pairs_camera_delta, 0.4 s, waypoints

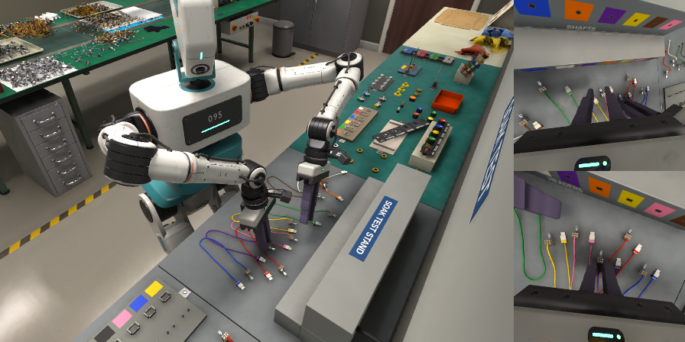R 25 215 988, 15 80 58, -43 58 -69, 14. L 144 136 986, -12 96 24, -53 15 -84, 27. Base. Camera 820, 2 -76 -65

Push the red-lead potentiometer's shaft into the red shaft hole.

R: position x=-1 y=-3 z=-2 rotation rx=+0.1 ry=+0.0 rz=+0.0 grip=+11 | L: position x=+0 y=+0 z=+0 | base forward=+0 left=+0 turn_left=+0.0
